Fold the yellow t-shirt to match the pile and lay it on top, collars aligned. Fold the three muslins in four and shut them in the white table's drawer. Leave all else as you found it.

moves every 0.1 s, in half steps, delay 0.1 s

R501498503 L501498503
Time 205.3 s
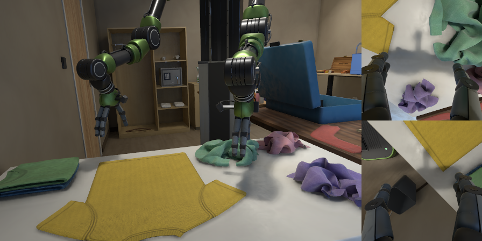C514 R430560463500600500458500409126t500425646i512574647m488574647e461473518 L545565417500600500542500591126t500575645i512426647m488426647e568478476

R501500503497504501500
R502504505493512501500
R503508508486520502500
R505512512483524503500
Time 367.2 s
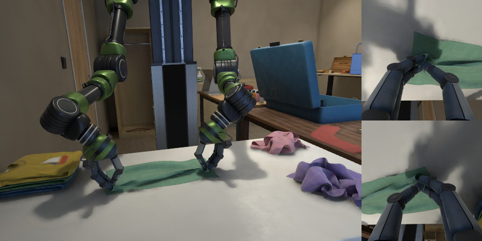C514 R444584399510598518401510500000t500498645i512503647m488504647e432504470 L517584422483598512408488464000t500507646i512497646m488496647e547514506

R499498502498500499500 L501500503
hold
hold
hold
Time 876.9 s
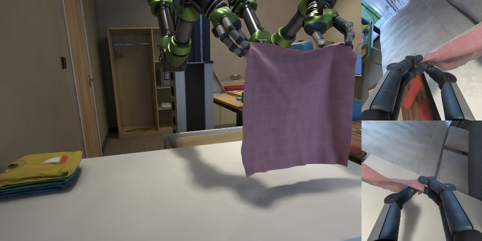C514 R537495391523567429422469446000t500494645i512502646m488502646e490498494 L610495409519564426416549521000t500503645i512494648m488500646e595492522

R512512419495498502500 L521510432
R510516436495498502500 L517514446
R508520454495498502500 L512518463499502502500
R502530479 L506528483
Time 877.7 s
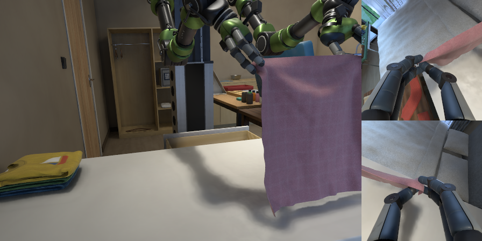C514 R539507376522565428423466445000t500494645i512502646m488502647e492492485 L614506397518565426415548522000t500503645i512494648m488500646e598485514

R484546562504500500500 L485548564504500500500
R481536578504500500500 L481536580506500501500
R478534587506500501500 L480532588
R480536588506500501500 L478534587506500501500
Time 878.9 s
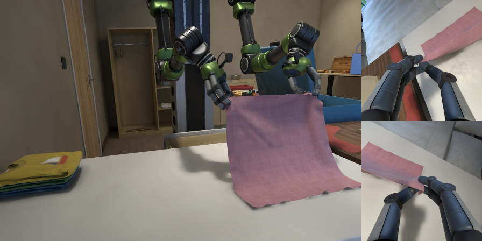C514 R530534415521574435424470442000t500494645i512502646m488502646e483509520 L604533436516574434414543528000t500503645i512494648m488500646e589507547

R482562570505500503500 L484562571506500501500
R482564570506498501500 L482564570506500501500
R483562568506498501500 L482562570
R482560570506500501500 L483560568504500500500t500476485
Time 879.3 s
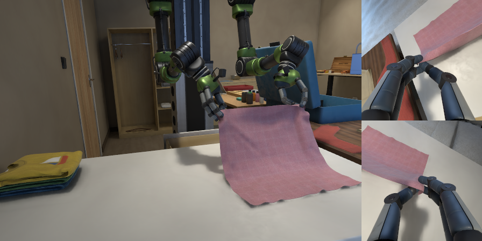C514 R527545428520576438425472440000t500494645i512502646m488502646e479511533 L601544449515576437414541529000t500503645i512494648m488500646e586510560

R482558570 L483558568506500501500
R483554568504500502500 L483554568
R483554568505500503500 L483554568505500503500
R484550566506500501500 L483552568505500503500
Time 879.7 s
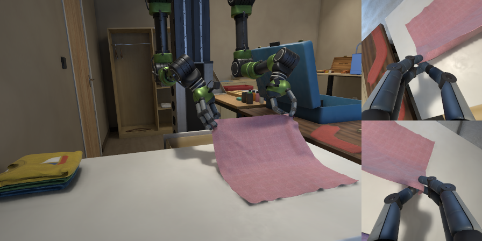C514 R524556440520578440425473440000t500494645i512502646m488502646e476512544 L598555461515578439414540531000t500503645i512494648m488500646e583512571

R484550566506500501500 L484550566506500501500
R485546564506500501500 L485546564506500501500
R485546564505500503500 L484544562506500501500
R484544562505500503500 L484544562506500501500
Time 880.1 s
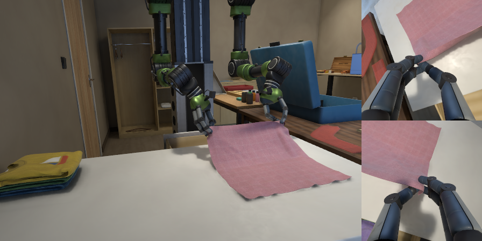C514 R521565451519580444425475439000t500494645i512502646m488502646e473511554 L595564473514580442413538532000t500503645i512494648m488500646e580512581

R485544560506500501500 L485544560506500501500
R485540555506500501500 L487540556506500501500
R486540554508500502500 L486538554505500503500
R487538552 L487538552507500504500
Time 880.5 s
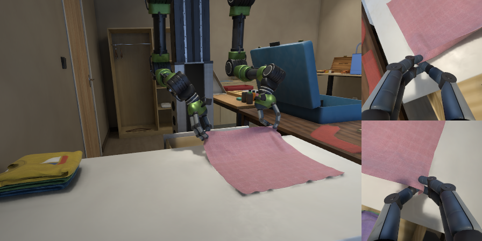C514 R518573462518583447426476438000t500494645i512502646m488502646e471510562 L593572483513583445413536534000t500503645i512494648m488500646e578511589

R490534546506500501500 L487534547508500502500
R492522534 L493522532
hold
hold
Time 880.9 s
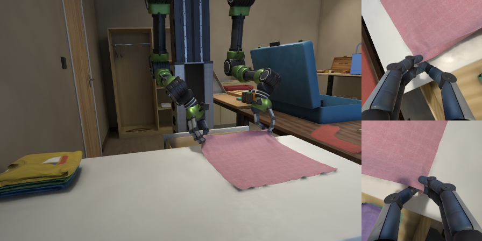C514 R516578469517584449426478437000t500494645i512502646m488502646e469508567 L591577490512585448413534535000t500503645i512494648m488500646e576510595

hold
hold
hold
hold
L500500500
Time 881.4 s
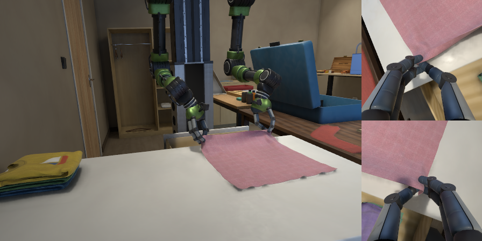C514 R516578469517585450426478437000t500494645i512502646m488502646e469508567 L591577490512585449413534535000t500503645i512494648m488500646e576510595

hold
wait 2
R498508504506500501500 L497510510504498502500
R497516505511502501500 L497522519509496505500
R495522506513504500500 L496530525511494505500
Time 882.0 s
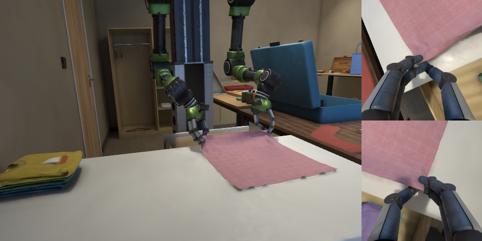C514 R516579469517586451426479437000t500494645i512502646m488502646e469508567 L591578491512586450412533535000t500503645i512494648m488500646e576510595

R495522506513504500500 L497528523511494505500
R496516503 L498520517509496505500
hold
R499502502502500501500
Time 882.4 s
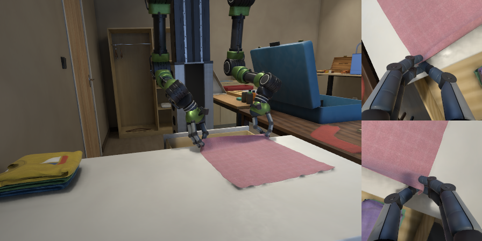C514 R516583470516589457424483437000t500494645i512502646m488502646e471509564 L590583494511589455410528534000t500503645i512494648m488500646e576510594

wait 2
Rt500522487m500482490 Li500523488m500516491
R499498502t500514492i500491494m500490494 Lt500486491i500514492m500508495
Rt500497498i500507499m500507499 Lt500505498i500497497m500491499
Rt500485501i500516500m500516500 Lt500517500i500485499m500485500
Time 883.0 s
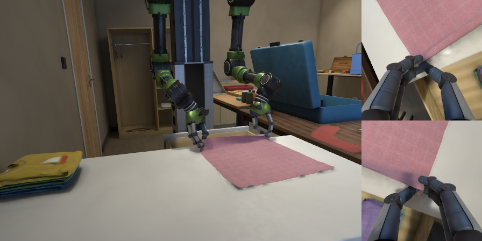C514 R516583470516589457425483437000t500494645i512502646m488502646e471509563 L590583495511589456410527534000t500503645i512494648m488500646e576510594

Rt500482502i500519501 Lt500520501i500486499
Rt500486502m500515501 Lt500517502i500487500m500485502
Rt500494501i500507501m500508501 Lt500507501i500494500m500490501
Rt500499500i500502500 Li500498500
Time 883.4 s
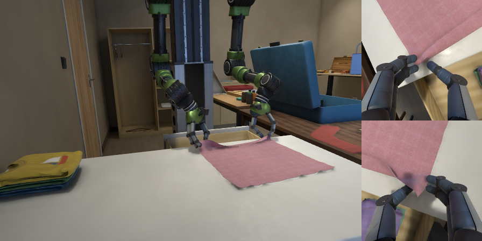C514 R515583470516589457425483437023t500478646i512520646m488517646e471509564 L590583495511589456410528534021t500521645i512481646m488485646e576510594

hold
hold
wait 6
R488494523 L503490515
R479484541 L505478525499500497500
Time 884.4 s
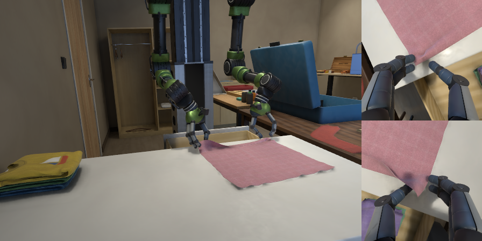C514 R515583470516589457425483437027t500477646i512521646m488521647e471509564 L590583495511589456410527534028t500523646i512478646m488479647e576510594

R481462537499494506500 L505460521502504496500
R491444513499486511500 L504446505503508495500
R502446487499476515500 L505448485505514494500
R508460471498472517500 L507460468506518492500
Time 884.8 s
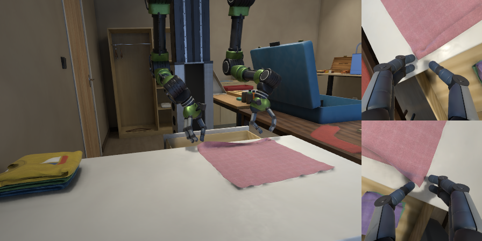C514 R513577476515589457427481434027t500477646i512521646m488521647e469508569 L591577498511589456411529536028t500523646i512478646m488479647e575510597

R516476455497468519500 L510476454506520492500
R521486446499468520500 L513486444505522491500
R526492437499466520500 L513490435505522491500
R528494431499466520500 L513492430505522489500
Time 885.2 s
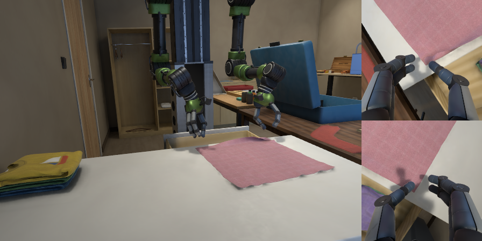C514 R515572469513590459444472422027t500477646i512521646m488521647e471510560 L593572490510590458418532547028t500523646i512478646m488479647e578511588

R529496430497464519500 L511494429507522490500
R528496431499464520500 L512496432507524490500
R526500437502464519500 L512498437510524494500
R524502440507466517500 L511502443513522496500
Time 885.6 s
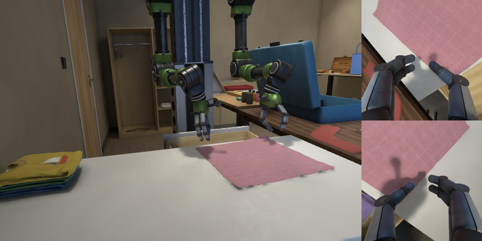C514 R520571456511591460466466412027t500477646i512521646m488521647e476512543 L595571478510591460427534560028t500523646i512478646m488479647e582512573

R521506446511468514500 L511506447515520497500
R519508449512470515500 L508508448515520497500
R516512455513470514500 L508512453515518497500
R516514456512472513500 L506512458515518497500
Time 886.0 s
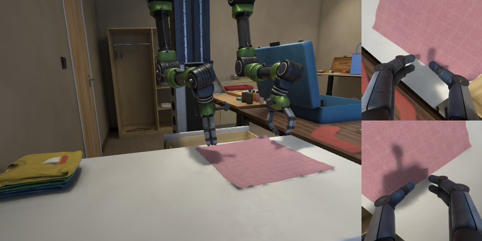C514 R524573446509594467488469406027t500477646i512521646m488521647e483511527 L597572467508594467437530572028t500523646i512478646m488479647e586510558

R514514460510474512500 L506514462513516496500
R513512466508476511500 L506514467513516497500
R508508479505484507500 L504510479
hold
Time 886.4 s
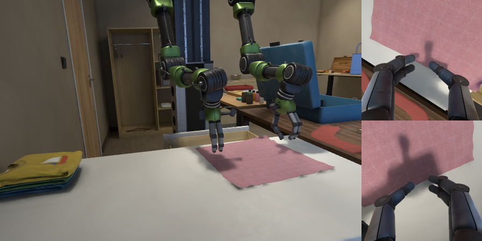C514 R527575438506597475506475403027t500477646i512521646m488521647e489507514 L598575460506597475446525580028t500523646i512478646m488479647e588506544

hold
hold
hold
hold
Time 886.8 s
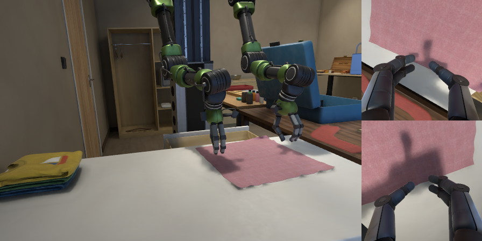C514 R527576437506597477510476403027t500477646i512521646m488521647e490506511 L599576459506597476447523582028t500523646i512478646m488479647e588505542

hold
hold
hold
R501508498508498502500 L503508499508504502500
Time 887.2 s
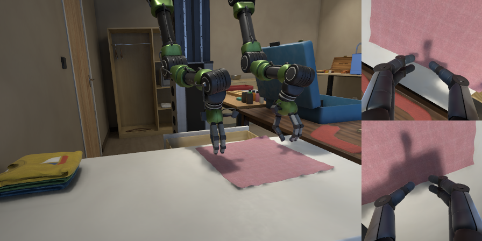C514 R527576437506597477510476403027t500477646i512521646m488521647e490506511 L599576459506597476447523582028t500523646i512478646m488479647e588505542

R502520496518496505500 L504520497519506503500
R504528493523494507500 L505528494525506504500
R505530491525494508500 L504532493527506505500
R502530492526496506500 L504530493526506506500
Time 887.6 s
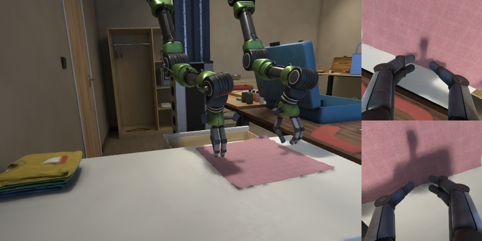C514 R528579436504599485512484402027t500477646i512521646m488521647e493503505 L599579458504599485449515585028t500523646i512478646m488479647e590501534

R500528496524498506500 L504528497524504506500
R500518500516500504500 L502516501516502504500
hold
hold
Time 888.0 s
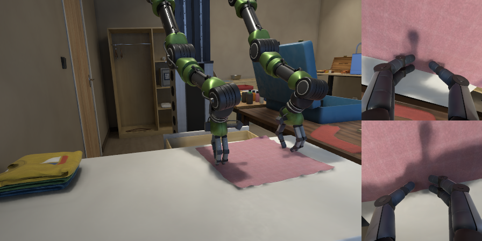C514 R528585435500600499514499401027t500477646i512521646m488521647e499494491 L600585457500600499451501587028t500523646i512478646m488479647e593491519

hold
hold
hold
R499498502
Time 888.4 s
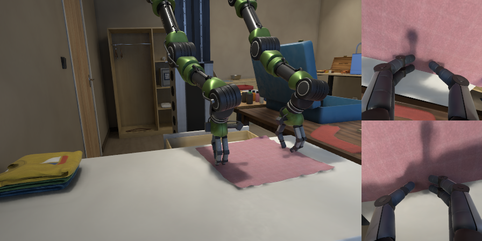C514 R528585435500600500514500401027t500477646i512521646m488521647e499494491 L600585457500600500452500587028t500523646i512478646m488479647e593490518

R499500502 L501500503
R498502504 L500502504
R498504504 L500502504
R499504502 L498502504
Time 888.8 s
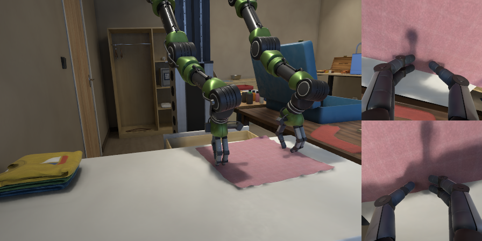C514 R528585435500600500514500401027t500477646i512521646m488521647e499494491 L600585457500600500452500587028t500523646i512478646m488479647e593490518

R499504502 L499504502
R499504502 L499504502
R499504502 L499504502
R499506502 L498504504
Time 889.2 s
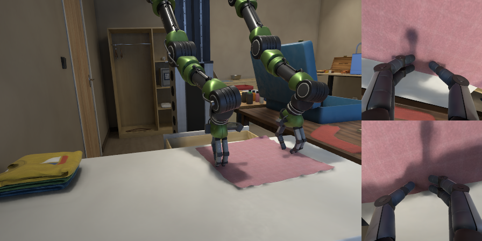C514 R528586435500600500514500401027t500477646i512521646m488521647e499493490 L600586457500600500451500587028t500523646i512478646m488479646e593489517

hold
Rm500501500
hold
Rt500501500
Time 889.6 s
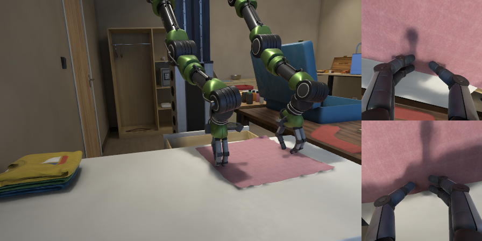C514 R528586435500600500514500401027t500477645i512521646m488521646e500492489 L600586457500600500451500587027t500523646i512478646m488479646e593488516

Lt500499500
hold
R498504504t500505500i500496500m500496500 Lt500495500i500504500m500504500
hold
Ri500496500m500496500 Lt500495500i500504500m500504500
Rt500504500i500496500m500496500 L500502504t500495500i500504500m500504500
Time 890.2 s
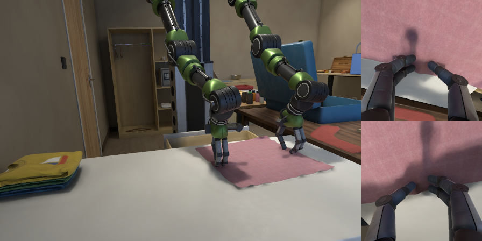C514 R528586435500600500514500401021t500480645i512519646m488519646e500492489 L600586457500600500452500587022t500520645i512481646m488481646e594488516

Rt500504500i500496500m500496500 Lt500495500i500504500m500504500
Rt500504500i500496500m500496500 Lt500495500i500504500m500504500
R498502504t500504500i500496500m500496500 Lt500495500i500504500m500504500
Ri500496501m500496501 Lt500495500i500504500m500504500
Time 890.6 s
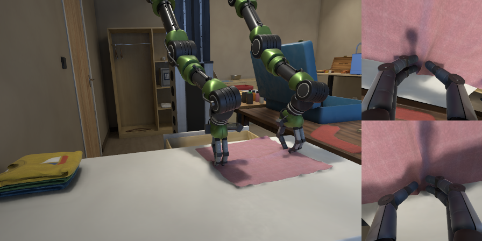C514 R528586435500600500514500401013t500485645i512515646m488514646e500492489 L600586457500600500452500587012t500515645i512485646m488485646e594488516

Rt500503501i500496501m500496501 Lt500495500i500504500m500504500
R498504504t500504500i500495500m500496500 L500504504t500496500i500504500m500504500
Rt500504500i500494500m500495500 Lt500496500i500504500m500504500
Rt500505500i500494500m500495500 L500502504t500496500i500504500m500504500
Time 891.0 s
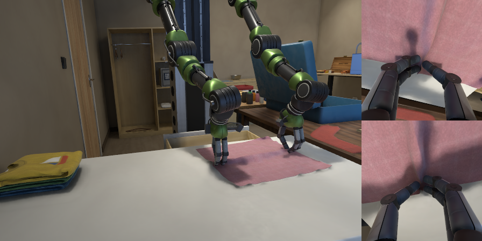C514 R528586435500600500514500401004t500488645i512511647m488510647e499493489 L600586457500600500451500587002t500509645i512489646m488490646e593488516

R500504504i500495500m500495500 Lt500496500i500504500m500504500
Rt500505500i500494500m500495500 Lt500496500i500504500m500504500
Rt500501500i500494500m500495500 Lt500499500i500505500m500505500
R498504504t500505498i500496498m500496498 L498504504t500500499i500505500
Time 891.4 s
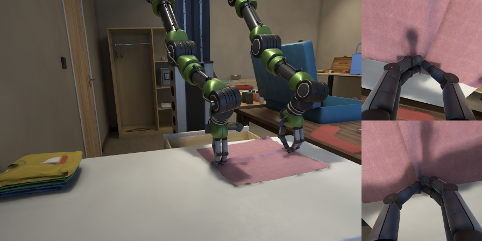C514 R528586435500600500514500401000t500492646i512506647m488505647e500493489 L600586457500600500452500587000t500506646i512493647m488492647e594488516

Rt500515493i500488494m500489494 Lt500500499i500506499m500501499
R497504505t500523487i500482490m500483490 Lt500494498i500504498m500504498
Rt500525485i500480489m500482490 L498502508t500484493i500510495m500510495
Rt500523486 Lt500477487i500516491m500517491
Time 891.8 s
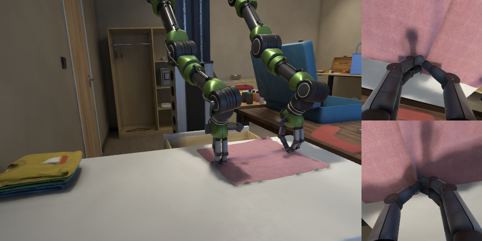C514 R528586435500600500514500401000t500494645i512504647m488501645e500493489 L600586457500600500451500587000t500508646i512496647m488494647e594488516

Ri500481490m500485492 L499502506t500475485i500519490m500519490
R498502504 L500502504
R498504504 L500502504
hold
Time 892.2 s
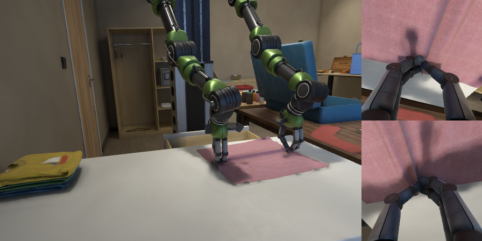C514 R528586435500600500514500401000t500494645i512504646m488500645e499493489 L600586457500600500451500587000t500506645i512496646m488495646e593488516

hold
L500504504
hold
hold
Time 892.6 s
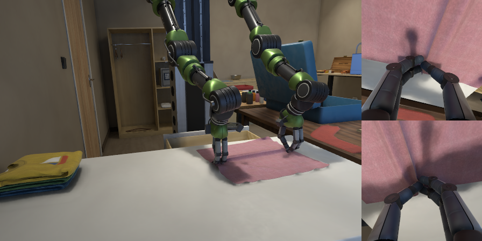C514 R528586435500600500514500401000t500494645i512504646m488500645e500492489 L600586457500600500451500587000t500506645i512496646m488495646e593488516

hold
L500502504
hold
hold
hold
L500504504
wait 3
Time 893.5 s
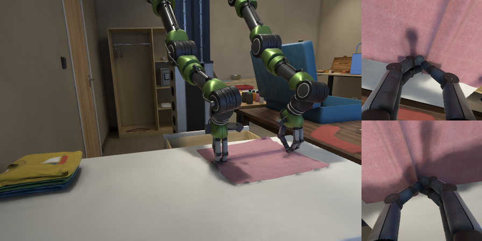C514 R528586435500600500514500401000t500494645i512504646m488500645e500492489 L600586457500600500451500587000t500506645i512496646m488495646e594487515

L500502504
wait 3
R498490504492504498500 L500490504492498498500
R497476505484506496500 L501476507484496496500
R496464507478508495500 L500462509478496495500
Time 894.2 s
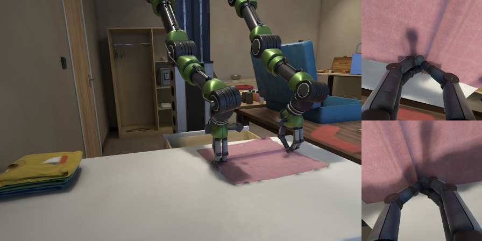C514 R528586435500600499513499401000t500494645i512504646m488500645e499493490 L600586457500600499451501587000t500506645i512496646m488495646e593489517

R496458507474510494500 L500456509473494495500
R496458507472510493500 L500458504471494494500
R496460503471510490500 L501460503470492493500
R497458501471510490500 L501458498470492493500
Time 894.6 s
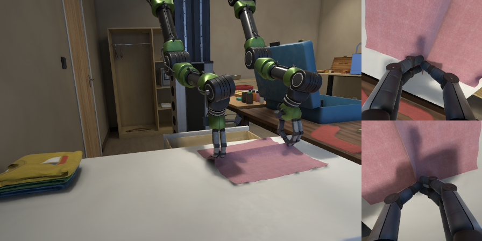C514 R528579435504599484507484402000t500494645i512504646m488500645e493503505 L600579457504599484449516584000t500506645i512496646m488495646e590501534

R498456499470510489500 L501454498467492494500
R500446500468510488500 L502446496467492494500
R499438502466510487500 L503438499466492496500
R499428502466510487500 L503428495464492495500
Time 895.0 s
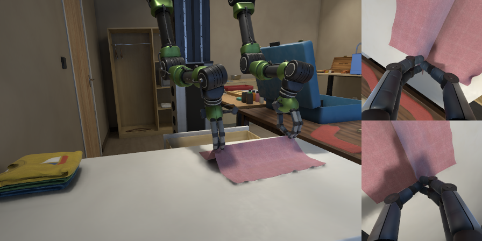C514 R528571435509594466500466406000t500494645i512504646m488500645e488508516 L600571456508593465446533577000t500506645i512496646m488495646e588507547

R498424499468510488500 L504424493464492495500
R501424494471510487500 L504424488469494495500
R501426489474508489500 L504426484472494497500
R504428484479508489500 L505426478477496497500
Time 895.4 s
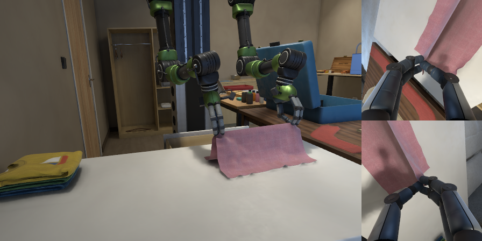C514 R528558434513584447491448415000t500494645i512504646m488500645e484510527 L601558454513584447443550565000t500506645i512496646m488495646e586510557

R503428477482506491500 L507428472480496499500
R506432471485506490500 L508432466483496498500
R506440467487506491500 L508442462485496499500
R507456463489504495500 L509456460487498498500
